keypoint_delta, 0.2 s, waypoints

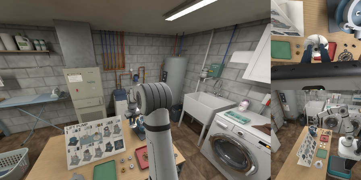R -24 535 577, -1 100 0, 89 0 46, 21. Base. Camera 780, 0 39 92, 100 0 0

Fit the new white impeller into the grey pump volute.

R539494549518499510481499492 B500500500
